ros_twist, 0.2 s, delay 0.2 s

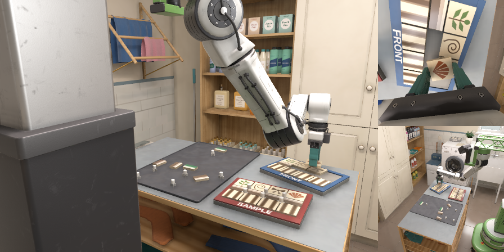R 855 -160 67, 0 0 -100, 100 6 0, 55. Base. Camera -271 -338 472, 80 55 -24, 56 -83 -2

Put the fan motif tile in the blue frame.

twist: {linear: {x: -0.013, y: -0.098, z: -0.037}, angular: {x: 0.01, y: -0.05, z: -0.55}}
gripper: {position: 0.050}
cmd_vel: {linear: {x: 0.000, y: 0.000}, angular: {z: 0.00}}
